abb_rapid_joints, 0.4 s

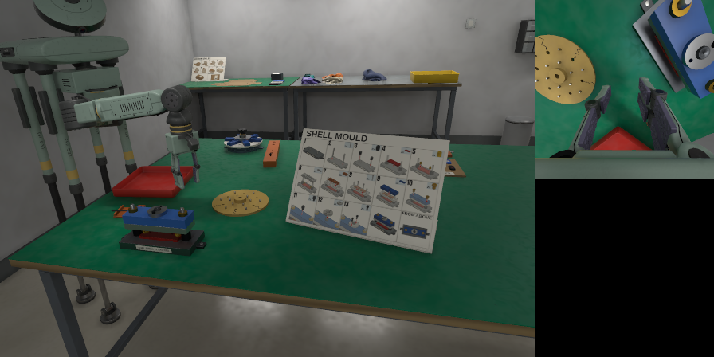R joints 49 100 -86 72 -82 97 42, 824 -138 148, 0 -1 -100, -32 -95 1, 44. Torso joints 609. Base. Camera 1608 -820 552, -53 76 -38, 83 56 -5
MoveAbsJ [49.4,100.1,-85.6,72.0,-82.4,97.5,42.2], vmax, fine, tool0;
g_MoveTo 44.1;
Set_torso [608.8];
Set_base [0.0,0.0,0.0];

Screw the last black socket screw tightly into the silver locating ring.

MoveAbsJ [42.9,99.3,-85.3,82.1,-81.4,96.3,38.3], vmax, fine, tool0;
Set_base [-0.1,-0.2,0.0];
